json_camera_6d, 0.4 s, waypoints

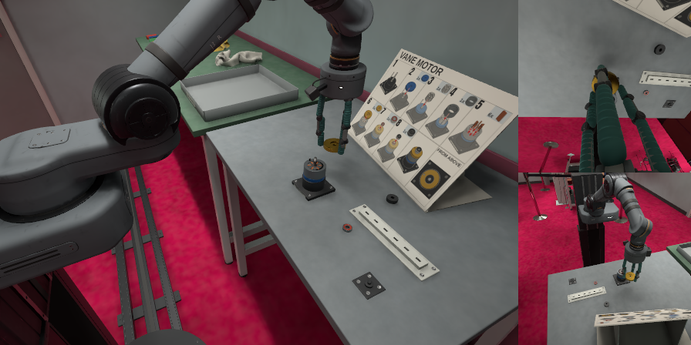R 199 -80 792, 5 80 60, 96 12 -24, 56. Base. Camera 535, -5 -80 -60
{"arm": {"position": [0.199, -0.080, 0.792], "rotation": [0.267, -0.592, 0.760, 0.962, 0.120, -0.245], "gripper": 0.056}, "base": [0.000, 0.000, 0.000]}

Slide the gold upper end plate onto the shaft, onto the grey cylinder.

{"arm": {"position": [0.171, -0.082, 0.763], "rotation": [0.843, -0.350, 0.408, 0.536, 0.487, -0.690], "gripper": 0.047}, "base": [0.000, 0.000, 0.000]}
